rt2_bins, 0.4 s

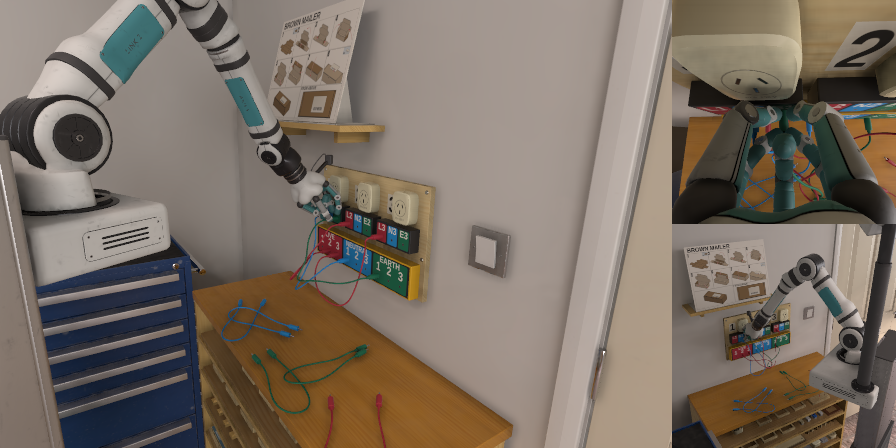R 706 -56 313, 60 -28 -75, -80 -28 -54, 20, tips 0 -18 147, 18 -6 147, -1 16 144, 12 -17 93, -15 7 144. Camera -250 -697 593, 81 53 -26, 55 -84 2

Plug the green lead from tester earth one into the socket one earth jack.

0 120 131 124 128 128 128 250 128 128 128 128 128 128 128 128 128 128 128 128 128 128 128
